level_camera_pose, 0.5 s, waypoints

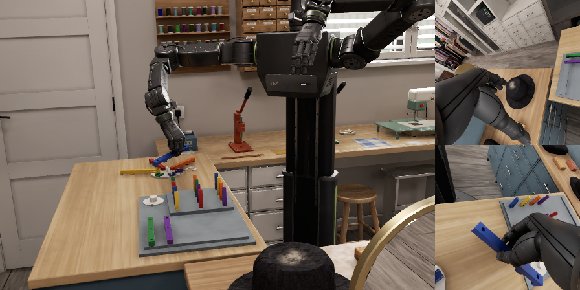R -166 417 1591, -15 94 31, 73 31 -61, 12, tips 12 28 105, 18 52 107, 3 52 108, -8 34 56, -18 33 50. L 218 104 1199, 0 100 0, 49 0 87, 81, tips 13 10 103, 18 -89 104, 3 -90 105, -11 -90 102, -24 -88 86. Base. Camera 557, -1 24 97, 100 4 0
R459604648485594531573531439012t500500500i500500500m500500500r500500500l500500500 L554526550500600500549500587081t500500500i500500500m500500500r500500500l500500500 B500500500

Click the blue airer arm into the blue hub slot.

R455616662491598515600509504000t499511497i500495499m500493497l501500500
